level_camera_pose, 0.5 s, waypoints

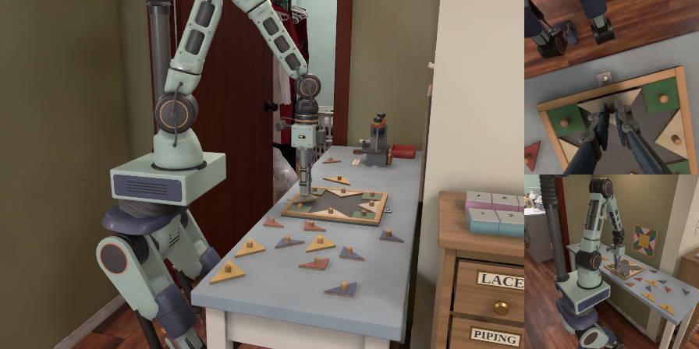R 119 415 1364, 0 100 0, 32 0 95, 11. Base. Camera 461, 0 27 96, 100 0 0
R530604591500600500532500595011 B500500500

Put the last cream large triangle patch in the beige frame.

R529606591500600500532500595000
